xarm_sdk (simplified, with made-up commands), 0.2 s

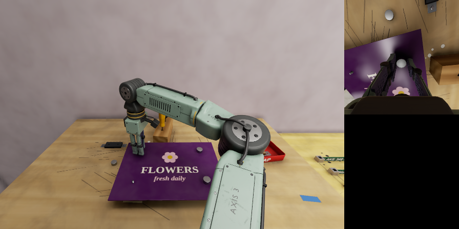R 750 122 88, 0 0 -100, 96 -26 0, 28. Base. Camera 247 -1 513, 88 -1 -48, -1 -100 0
arm.set_servo_cartesian([749.6, 121.8, 87.5, -179.8, -0.2, 74.7])
arm.set_gripper_position(196)
base.move(0.0, 0.0, 0.0)

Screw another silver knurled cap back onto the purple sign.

arm.set_servo_cartesian([749.8, 122.0, 87.8, -179.8, -0.2, 73.7])
arm.set_gripper_position(234)
base.move(0.2, -0.1, 0.0)
